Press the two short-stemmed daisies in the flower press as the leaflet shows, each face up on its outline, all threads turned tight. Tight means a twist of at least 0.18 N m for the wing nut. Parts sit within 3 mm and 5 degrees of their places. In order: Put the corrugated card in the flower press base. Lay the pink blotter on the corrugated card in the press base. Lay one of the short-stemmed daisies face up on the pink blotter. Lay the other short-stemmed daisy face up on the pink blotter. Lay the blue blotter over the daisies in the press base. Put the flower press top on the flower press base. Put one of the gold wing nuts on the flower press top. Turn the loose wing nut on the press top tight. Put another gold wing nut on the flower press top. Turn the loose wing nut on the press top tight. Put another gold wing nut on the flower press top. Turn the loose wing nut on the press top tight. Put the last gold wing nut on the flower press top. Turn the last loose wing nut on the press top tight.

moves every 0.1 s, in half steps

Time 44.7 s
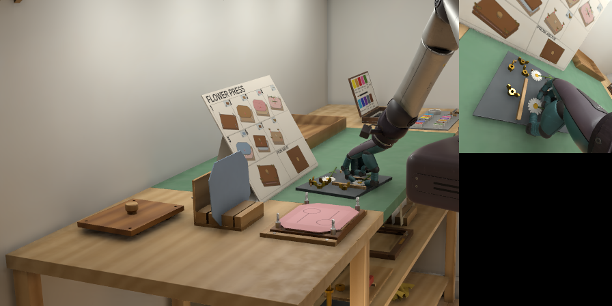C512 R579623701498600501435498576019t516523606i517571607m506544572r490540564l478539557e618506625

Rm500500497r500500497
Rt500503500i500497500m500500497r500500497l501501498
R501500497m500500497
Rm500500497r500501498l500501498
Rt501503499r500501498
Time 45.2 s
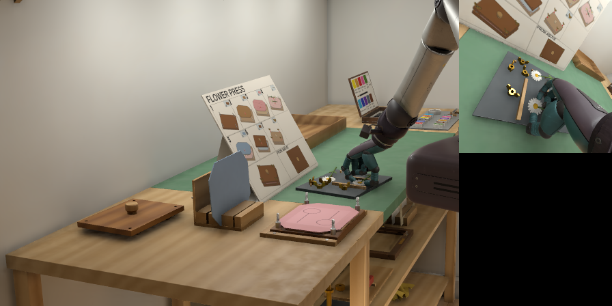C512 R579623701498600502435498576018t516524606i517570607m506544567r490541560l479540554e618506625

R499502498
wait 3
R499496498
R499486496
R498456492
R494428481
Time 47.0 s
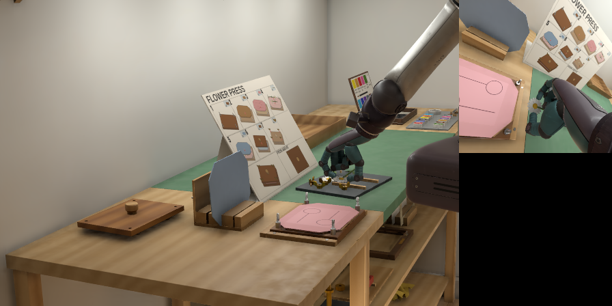C512 R560607650500600501425499566018t517524606i517570607m506544567r490541559l479540554e637488613

R444498342500488500500e513530515
R443504346500488500500e495536525
R451516365500488500500e485550532
R461532391e481564540
R476544432500494500500e485572538
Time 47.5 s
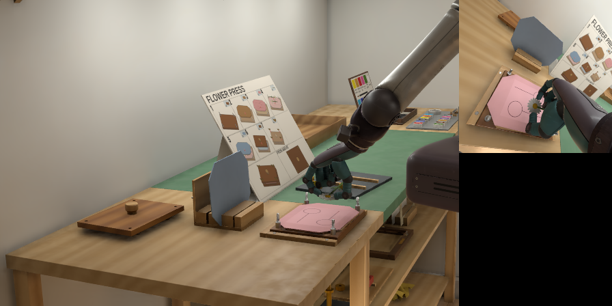C512 R549609621500600501420499560018t517524606i517570607m506544567r490541559l479540554e637497618

R489550466e492570534
R498546486e500560525
R501538496e499546517
R501526497e499530511
R502516499e500518506
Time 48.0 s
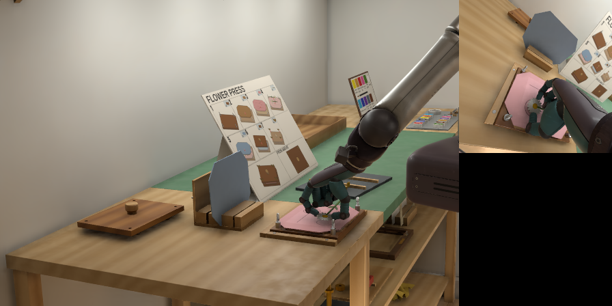C512 R548618617500600501419499559018t517524606i517570607m506544567r490541559l479540554e636509623

Re501508502
hold
hold
hold
hold
R501500497498500501500
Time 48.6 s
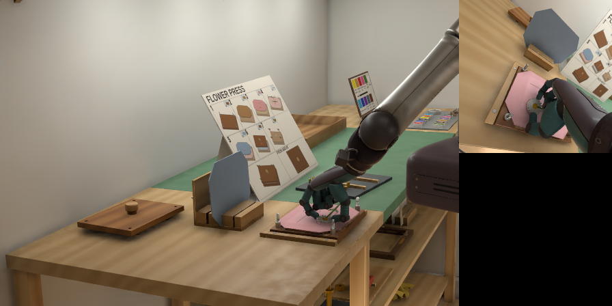C512 R548619617500600501419499559018t517524606i517570607m506544567r490541559l479540554e636510623

R503502497t500502499
R503504497497502499500t500501500i500499500
Rt500499500i500501500
Rt500496500i500503500
Rt500496501i500504500
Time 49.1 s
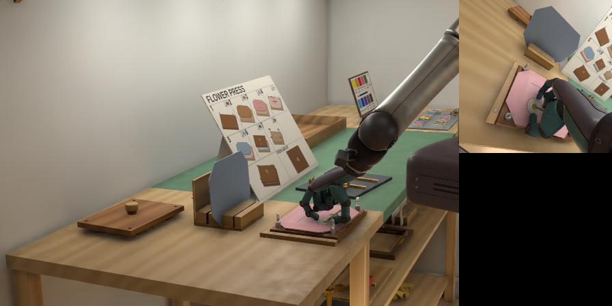C512 R548619617500600499419501559021t517521606i517572607m506544567r490541559l479540554e635510623

Rt499497500m500500502r500500501l500500501
Ri499502500m500500504r500500503l500499502
Rm500500505r500500504l500498503
Rm500500505l501498503
hold
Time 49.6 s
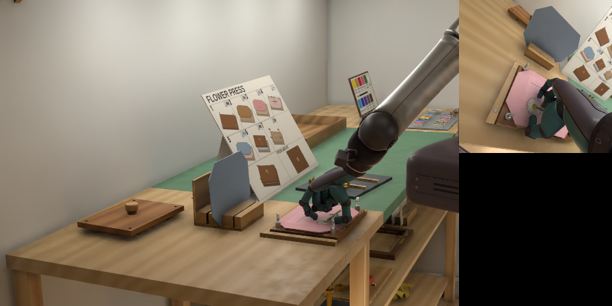C512 R548619617500600500419501559025t516519606i516575607m506543573r490541563l479538557e635510623

Rr500500502l500500502
Rm500500501
hold
Rr500499501l500501501
hold
hold
R501500496
R500500494500498500500
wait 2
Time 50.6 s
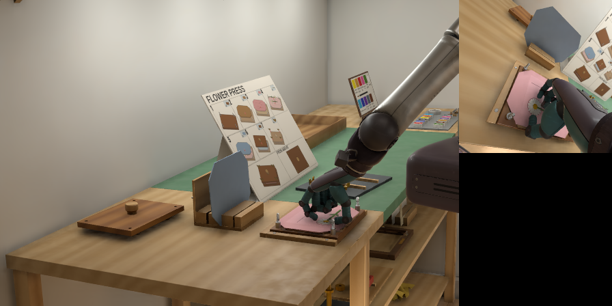C512 R548620616500600499419501559025t516519606i516575607m506543574r490540566l478539560e635510623

hold
Rt501505500i501494500
Rt501504500i500499500
Rt500503499i500498499m500500498r500500498l501500498
Rt501507500i500495500m499500500r499500500l501500500
Rt500502500i500496500m500500501
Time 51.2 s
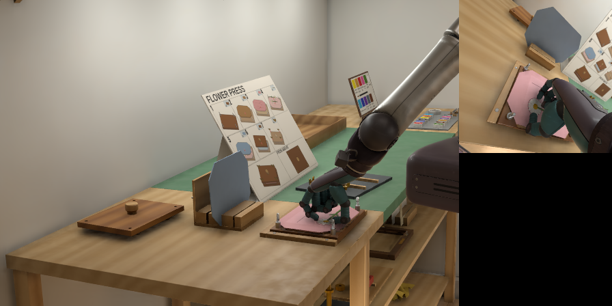C512 R548620616501600499419501559018t517524606i517571607m506543573r490540565l479539559e635510623

Rt500499500i500501500m500500501l500500501
Rt500500499i500498499m500500499
Rt500501499m500500497r500500497l500500497
R501500497t500502500i500497500m500500497
Rm500500497
